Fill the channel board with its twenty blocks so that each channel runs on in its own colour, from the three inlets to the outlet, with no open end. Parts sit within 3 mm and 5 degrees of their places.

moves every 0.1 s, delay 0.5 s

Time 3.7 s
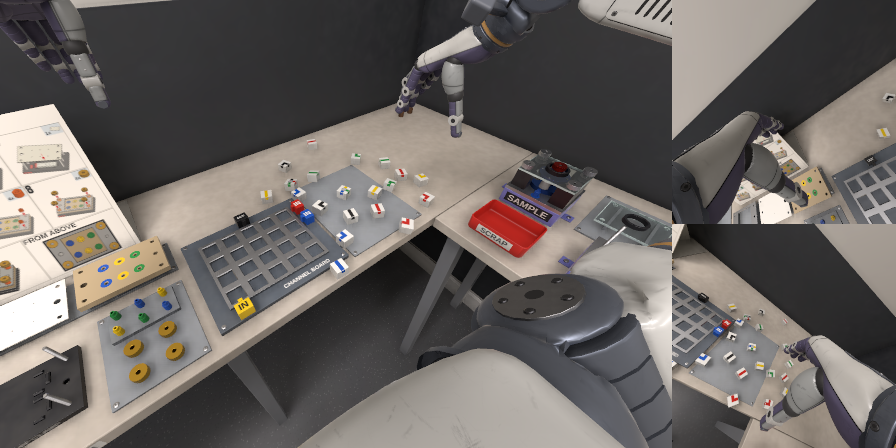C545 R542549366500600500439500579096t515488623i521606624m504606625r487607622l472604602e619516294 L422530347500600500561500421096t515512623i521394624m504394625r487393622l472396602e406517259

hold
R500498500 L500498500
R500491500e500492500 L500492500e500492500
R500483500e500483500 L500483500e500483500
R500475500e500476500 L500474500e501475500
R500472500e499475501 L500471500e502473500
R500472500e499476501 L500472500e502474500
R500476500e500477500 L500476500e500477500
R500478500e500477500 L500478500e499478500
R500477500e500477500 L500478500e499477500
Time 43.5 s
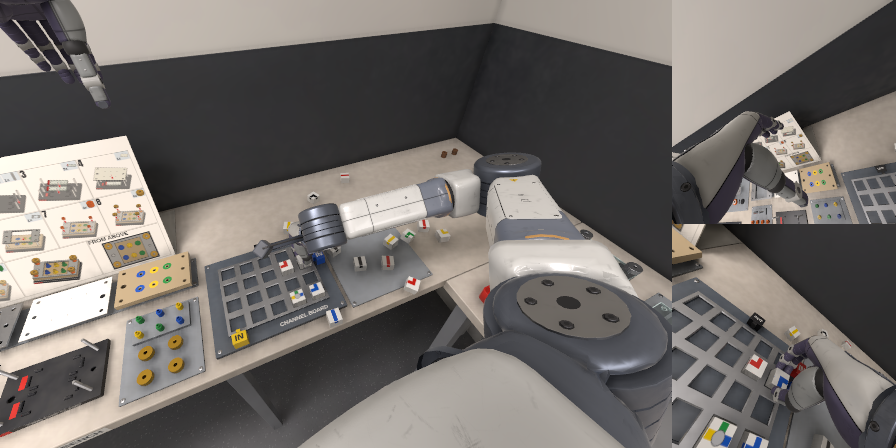C545 R483628350500600500459500591024t515528624i524566625m507567626r490541558l478541552e575569345 L422530347500600500561500421096t515512623i521394624m504394625r487393622l472396602e406517259

hold
Rr500500503l500500502
R500499500500501500500r500499504l500500503
Rl500500503
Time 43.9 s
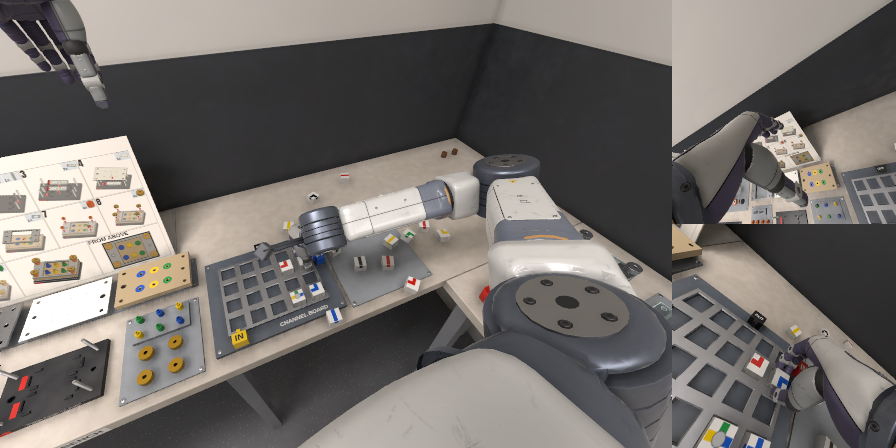C545 R483629350500600500459500591026t515526625i524567625m507567626r490542558l478541552e575570345 L422530347500600500561500421096t515512623i521394624m504394625r487393622l472396602e406517259

Rl501498505
Rr500500502
R500494500r500500502
R500483500r500500502
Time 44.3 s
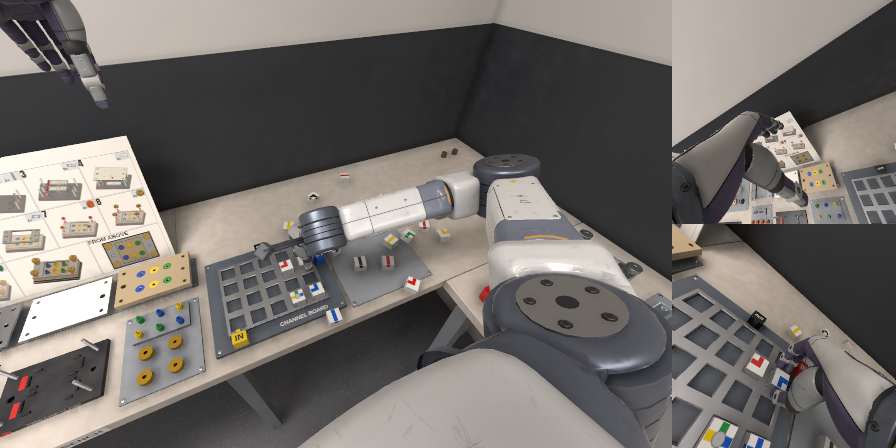C545 R483629350500600500459500591031t515524625i524570625m507570626r490541558l478541553e575570345 L422530347500600500561500421096t515512623i521394624m504394625r487393622l472396602e406517259

R502475507t500496500i500503500m500503500r500500502l500500501
R506474518500502500500r500500502
R511481534500504500500t500497500r500500502
R514490548500505500500
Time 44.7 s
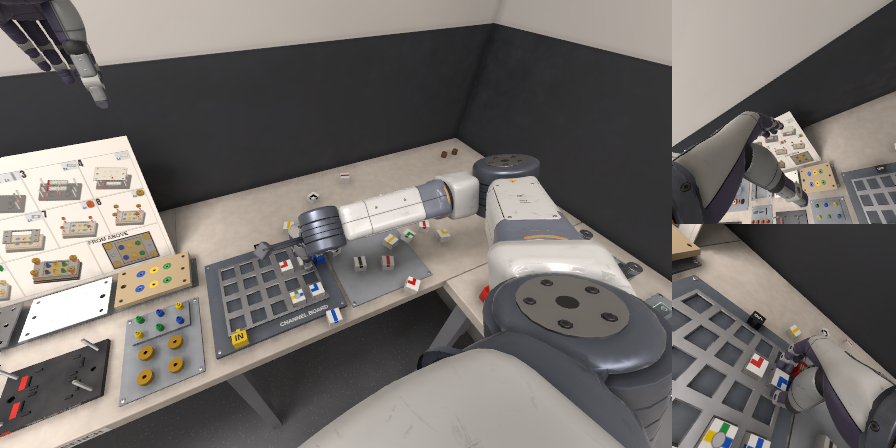C545 R483629350500600500460500592031t515524625i524570625m507570626r490540562l479539558e575570345 L422530347500600500561500421096t515512623i521394624m504394625r487393622l472396602e406517259

R517497557500506500500
R518499561500506500500e510490497
R518500561500505500500
R518500561500505500500
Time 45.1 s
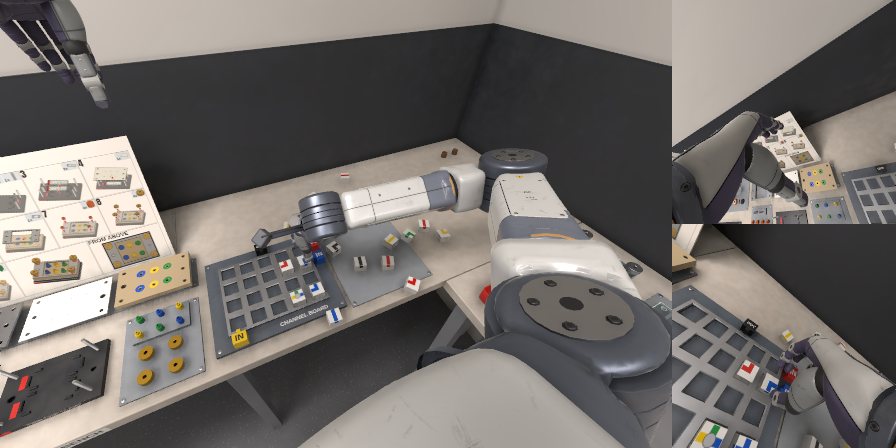C545 R484622353500600500461500592036t515521625i524572625m507573626r490540565l479539560e577567345 L422530347500600500561500421096t515512623i521394624m504394625r487393622l472396602e406517259

R518500560501506500500
R518500560501506500500
R518500560501505500500
R518500561500505500500
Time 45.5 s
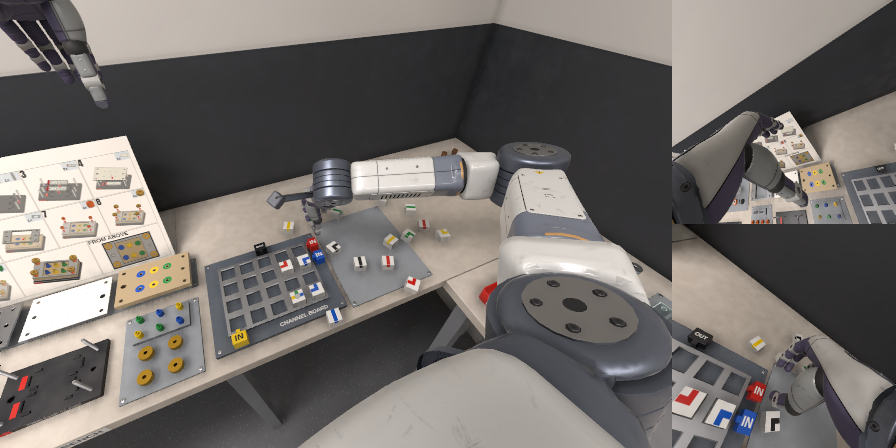C545 R490619373500600500467500595038t515520624i524573625m507573626r490540566l479539560e581563343 L422530347500600500561500421096t515512623i521394624m504394625r487393622l472396602e406517259

R518500560500506500500e482500508
R518501560501506500500e480499508
R517504558501506500500
R516509554501506500500
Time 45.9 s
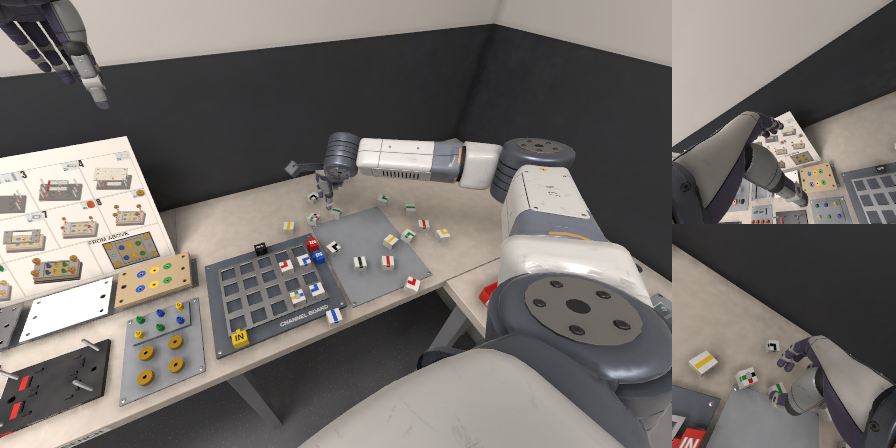C545 R497619397500600500474500597038t515520625i524573625m507573626r490540566l479539560e581562344 L422530347500600500561500421096t515512623i521394624m504394625r487393622l472396602e405517259

R513514544501505500500
R509516533501504500500
R505513520501503500500
R502507509
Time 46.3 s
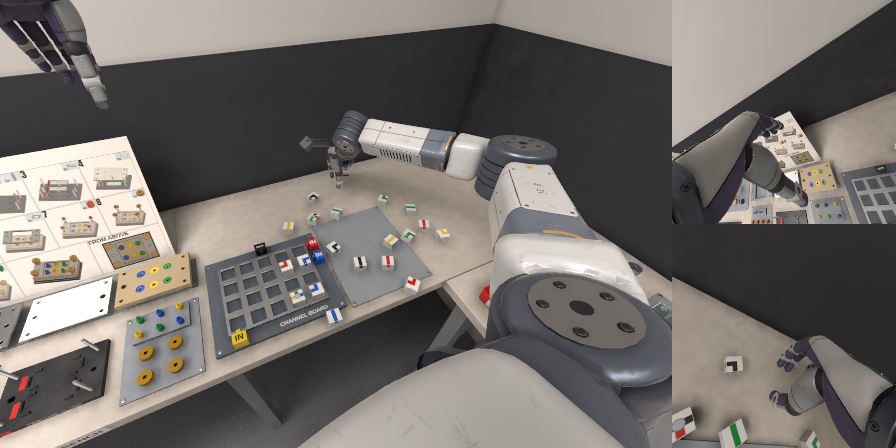C545 R503619420500600499481501598038t515520625i524573625m507573626r490540566l479539560e575562346 L422530347500600500561500421096t515512623i521394624m504394625r487393622l472396602e406517259

hold
hold
hold
R500510500t500502500i500499500m500498499
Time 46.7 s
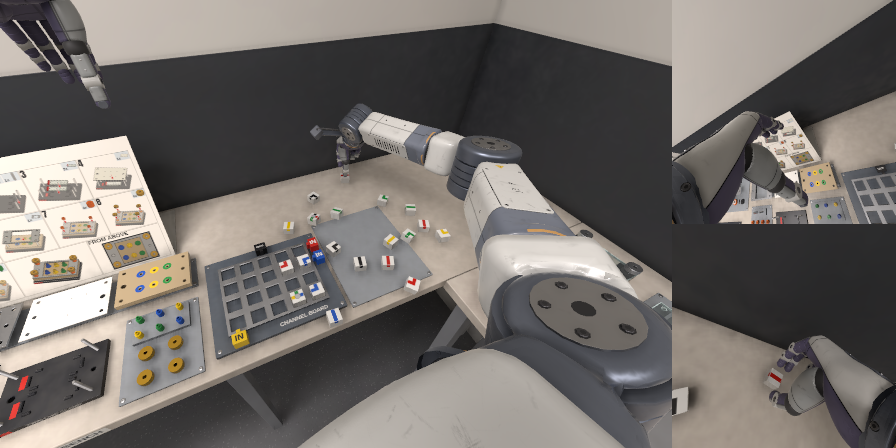C545 R509623438500600499488500599038t515520625i524573625m507573626r490540566l479539560e564565349 L422530347500600500561500421096t515512623i521394624m504394625r487393622l472396602e406517259

R500519500t500506500i500495500m500494499
R500521500
R500514500t500505500i500495500m500495500
Rt500505500i500495500m500496500
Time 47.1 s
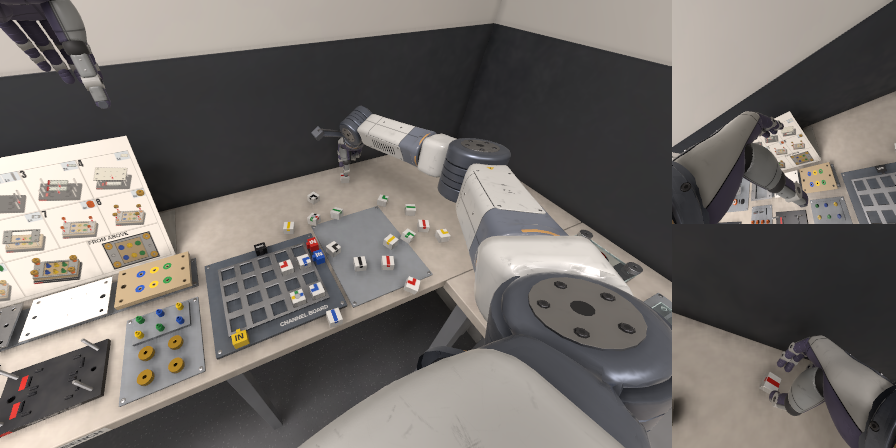C545 R509625440500600500490500599038t515520625i524573625m507573626r490540566l479539560e562566350 L422530347500600500561500421096t515512623i521394624m504394625r487393622l472396602e406517259

R500502500t500502500i500495500m500496500
Rt500503499i499499499m499499499
Rt501508498i499498499m499498499r500501498l500500498
Rr500500497l501500497
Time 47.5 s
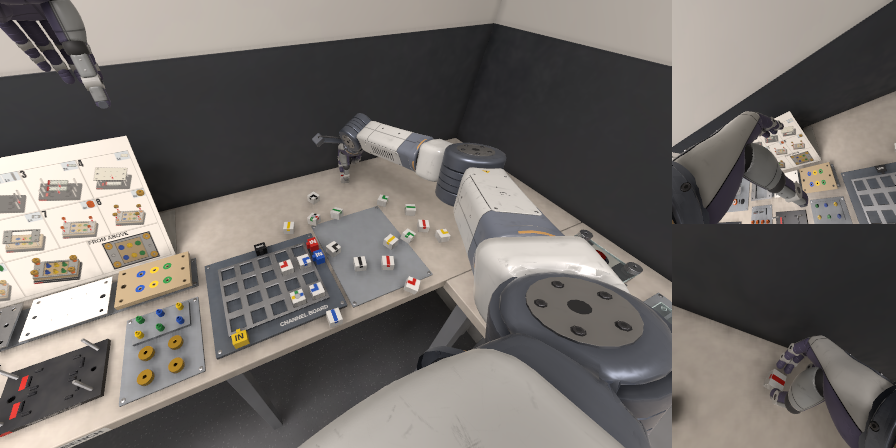C545 R510630440500600500490500599029t515525625i524569625m507569625r490540566l479539560e560568349 L422530347500600500561500421096t515512623i521394624m504394625r487393622l472396602e406517259

Ri500496499m500497499
R500500500r500500497l501501497
R500493500r500500497
R500479500r500500497l500500498
